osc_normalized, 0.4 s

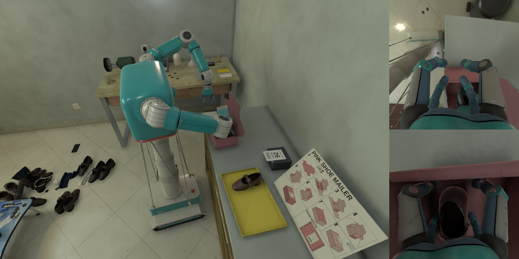R 462 -81 865, 15 -11 -98, -60 78 -18, 89, tips 0 -50 123, 49 0 123, 0 53 123, -51 0 123. L 407 187 992, 0 -1 -100, 74 67 0, 37, tips 0 25 123, 26 0 123, 0 -25 123, -25 0 123. Base. Camera 53 -998 1842, 14 73 -67, 97 -25 -6

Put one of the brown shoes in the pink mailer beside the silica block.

[-0.005, -0.017, 0.078, 0.000, 0.000, 0.000, -0.37, 0.000, 0.000, 0.000, 0.000, 0.000, 0.000, 0.000, 0.000, 0.000, 0.009, 0.000, 0.002, 0.000, 0.000, 0.000, 0.000, 0.000, 0.000, 0.41, 0.000, 0.000, 0.000, 0.000, 0.000, 0.000, 0.000, 0.000, 0.000, 0.000, 0.000, 0.000, 0.000, 0.000, 0.000]
